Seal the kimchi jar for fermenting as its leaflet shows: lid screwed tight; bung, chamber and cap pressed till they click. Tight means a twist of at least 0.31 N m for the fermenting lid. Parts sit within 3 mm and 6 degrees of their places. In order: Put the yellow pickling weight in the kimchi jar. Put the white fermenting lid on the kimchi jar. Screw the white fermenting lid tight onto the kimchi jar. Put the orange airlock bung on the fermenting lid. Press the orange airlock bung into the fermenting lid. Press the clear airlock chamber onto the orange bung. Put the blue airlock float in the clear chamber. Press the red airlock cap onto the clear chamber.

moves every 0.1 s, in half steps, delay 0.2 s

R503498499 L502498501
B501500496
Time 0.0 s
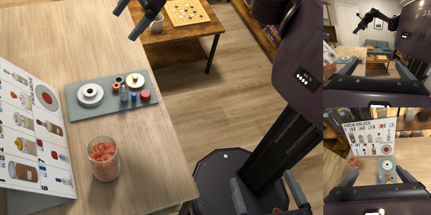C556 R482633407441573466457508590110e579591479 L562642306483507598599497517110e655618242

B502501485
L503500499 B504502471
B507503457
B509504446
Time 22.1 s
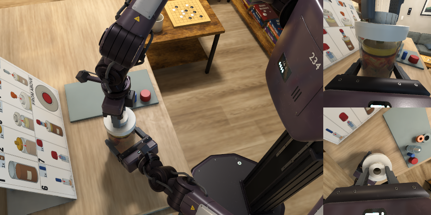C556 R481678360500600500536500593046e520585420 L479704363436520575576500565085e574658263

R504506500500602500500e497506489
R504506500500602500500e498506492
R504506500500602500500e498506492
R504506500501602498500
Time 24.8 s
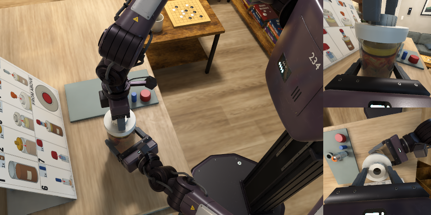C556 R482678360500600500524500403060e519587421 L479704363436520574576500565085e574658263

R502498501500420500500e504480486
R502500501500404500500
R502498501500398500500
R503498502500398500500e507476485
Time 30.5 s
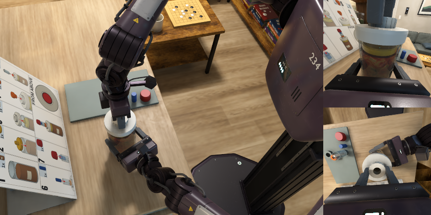C556 R482679360500600500527500404047e519587420 L480704363439521577578500562085e573657262

hold
hold
hold
R503498502500504500513
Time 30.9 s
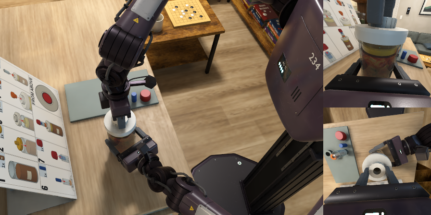C556 R482679360500600500529500404047e519587420 L480704363438521575577500564085e573658263

hold
hold
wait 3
R503492499500506500500
R503472499500508500500e505480496
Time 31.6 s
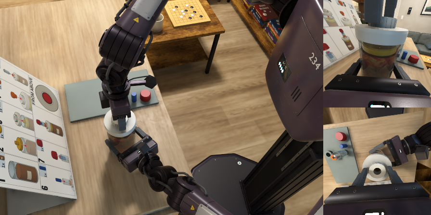C556 R482679361500600500527500404060e519587420 L479704363437521574576500565085e574658263

R503458507497496501488e511460502
R500462519494468501500
R499478532491440504500
R496496545486418508500
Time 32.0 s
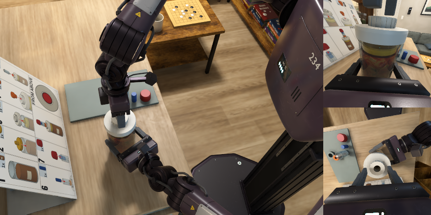C556 R482673361500600499530499405060e521580423 L479704363437521574576500565085e574658263

R495508549482404510500e519490568
R496512552484400514500e522490563
R496510552486400519500e523494561
R497510550486402522500e523510566
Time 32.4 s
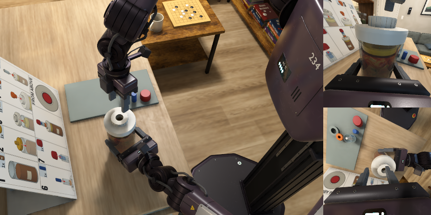C556 R480673371498599487582494443048e526578438 L479704363437521574576500565085e574658263

R495512549487402525500e521530568
R494516551486402529500e525530563
R494516551486402534500e528526557
R495514549488404538500e530524554
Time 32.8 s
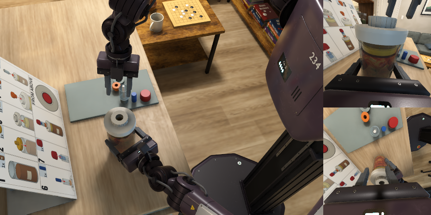C556 R479676382496596474599509515048e532581454 L479704363436521574576500565085e574658263

R496516547489406540500e529528549
R496518545491406544500e528540546
R495520546492408547500e529546544
R495518546492410551500e531538538
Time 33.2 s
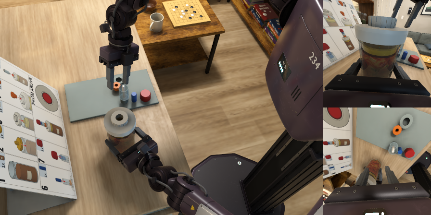C556 R477679393492591460557537573048e539588466 L479704363436521574576500565085e574658263

R496518545492412554500e529532532
R496520545495414558500e529538530
R496522545495416561500e526532523
R497522543497418562500e520524517
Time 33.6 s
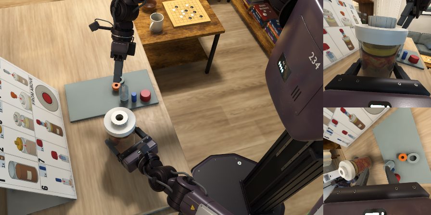C556 R476684403489585448482549585048e547596475 L479704363436521574576500565085e574658263

R496520540498420564500e515518514
R495520535497422569500e513522510
R498522529499434563500e510524506
R499528528500458542500
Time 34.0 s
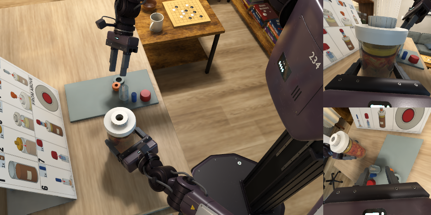C556 R474689413485577438418525551048e552601478 L479704363436521574576500565085e574658263

R499534521500478523500
R501542510501490510500
R502538501
R503520499
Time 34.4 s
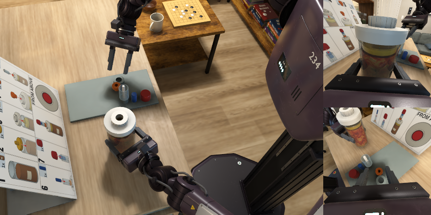C556 R473697419483572432403500525048e552605478 L479704363436521574576500565085e574658263

hold
hold
hold
hold
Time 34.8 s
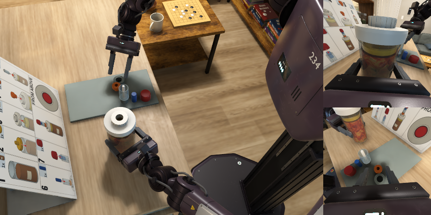C556 R473701419483572433403500525048e551606477 L479704363436521574576500565085e574658263

R502498497
R500496496
hold
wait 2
R500518488
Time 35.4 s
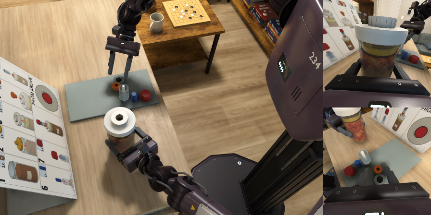C556 R473701419483572433403500525048e551606477 L479704363436521574576500565085e574658263

R498536480
R498542477
R497536479500500500460
R499522487500500500460
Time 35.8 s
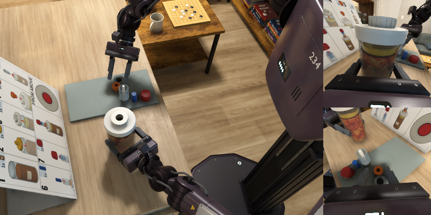C556 R472707415483572433403500525048e547609475 L479704363436521574576500565085e574658263

R500508496500502500460
hold
R503498499500500500464
R503498499
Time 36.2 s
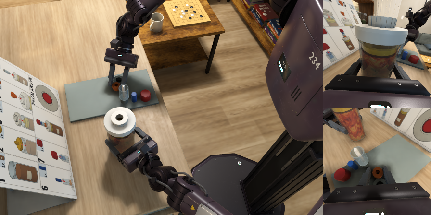C556 R472711414483572433403500525031e545611473 L479704363436521574576500565085e574658263

hold
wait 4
R503468499
R502438497
R503420488
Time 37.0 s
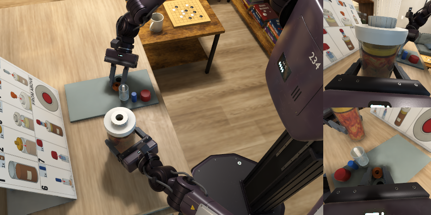C556 R472710414483572432403501525031e546610474 L479704363436521574576500565085e574658263

R507418474500496500500
R510420450500492500500
R515426427500490500500e490472489
R518432415500490500500
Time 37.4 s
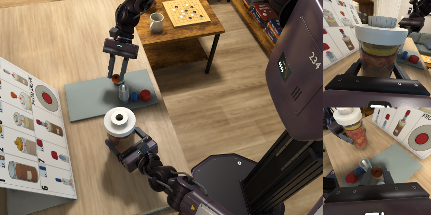C556 R473693410484572432403500523031e550603477 L479704363436521574576500565085e574658263

R517438412500490500500
R518442410500488500500
R518448407500490500500
R518456403500490500500
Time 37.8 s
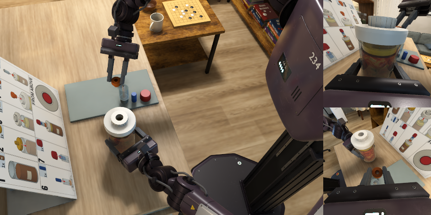C556 R476679391489572431401500516031e546598474 L479704363436521574576500565085e574658263

R519462401500490500500
R520468404500490500500e458484457
R518476415499492502500e462484455
R514492440499494502500e472494466
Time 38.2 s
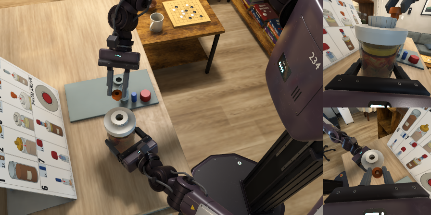C556 R479669369495572431400500508031e537595465 L479704363436521574576500565085e574658263

R510508469
R505510489
hold
hold
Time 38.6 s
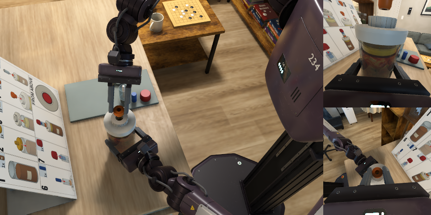C556 R482669358497572431400500504031e534595461 L479704363436521574576500565085e574658263

hold
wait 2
R502500501
hold
R503498502
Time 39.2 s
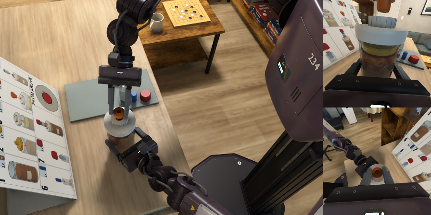C556 R481669358497572431400500504031e534595461 L479704363436521574576500565085e574658263

hold
hold
hold
R503502499
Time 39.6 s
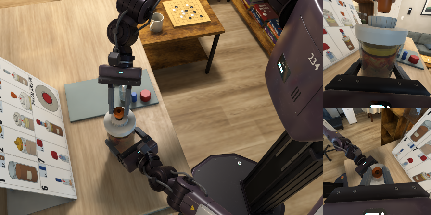C556 R482669358497572431400500504031e534595461 L479704363436521574576500565085e574658263

R503504499
R503512499
R503518499
R503512499
hold
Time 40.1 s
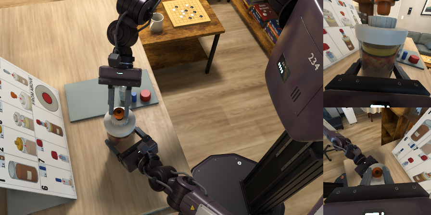C556 R482671358497572431400500504031e533596461 L479704363436521574576500565085e574658263

hold
R502500501
R502498501500500500511
hold
hold
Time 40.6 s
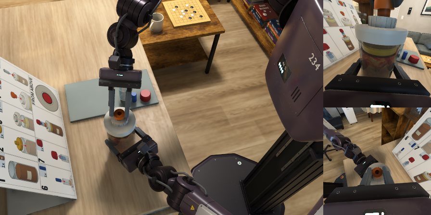C556 R482672358497572430400500504031e533596461 L479704363436521574576500565085e574658263

hold
hold
hold
R503494499
R502482501
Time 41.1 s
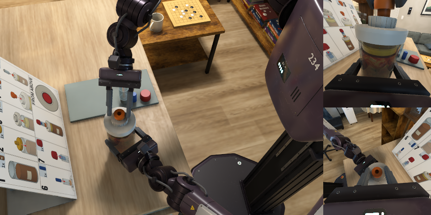C556 R481672358497572430400500504042e533596461 L479704363436521574576500565085e574658263

R502472501
R503480499
R503492499
hold
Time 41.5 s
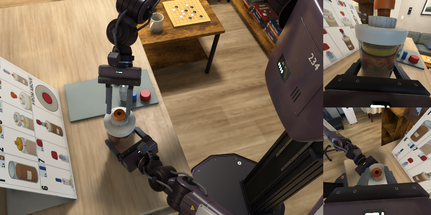C556 R481668358497572430400500504042e534595461 L479704363436521574576500565085e574658263

R503498499500500500471
hold
hold
hold
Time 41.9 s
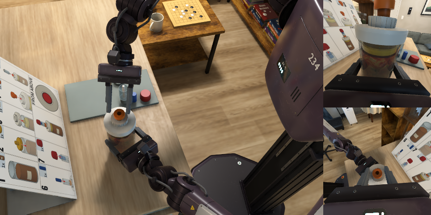C556 R481668358497572430400500504042e534595461 L479704363436521574576500565085e574658263

hold
hold
R502500501
R502508501
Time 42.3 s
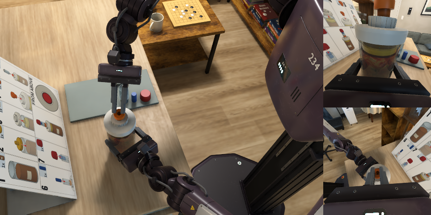C556 R481668358497572430400500504013e534595461 L479704363436521574576500565085e574658263

R503516499
R503518499
R503520502
R505528503504500498500
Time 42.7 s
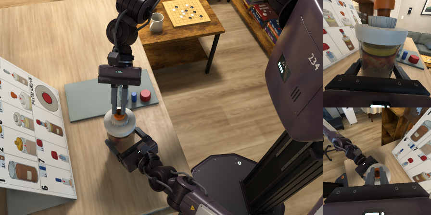C556 R481670358497571430400500504013e534596461 L479704363436521574576500565085e574658263

R508532503507500497500
R510536504508500495500
R510542504509500494500
R511546505
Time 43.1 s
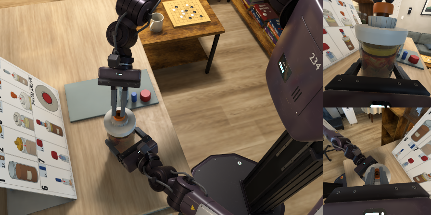C556 R481671358497571430400499504013e533596460 L479704363436521574576500565085e574658263

R511550505510500495500
hold
hold
R507526504505502496500
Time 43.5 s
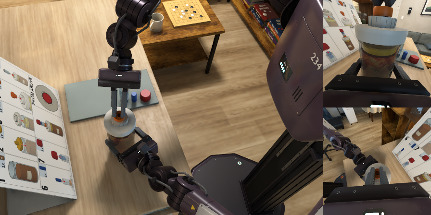C556 R481672358498572431400500503013e532596459 L479704363436521574576500565085e573658263

R506510506501502498500
R505486510
R504464519502502501540
R505456526499506502540
